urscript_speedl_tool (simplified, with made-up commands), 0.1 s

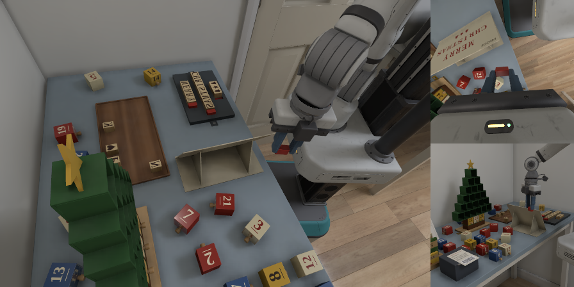R 203 414 319, 0 100 -1, 100 0 -1, 29. Base. Camera 601, 9 79 60, 99 -11 0

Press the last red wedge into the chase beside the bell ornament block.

speedl(in_tool([0.246, -0.079, -0.025, -0.01, 0.00, -0.29]), a=5)
rq_move(255)
set_base([0.000, 0.000, 0.00])
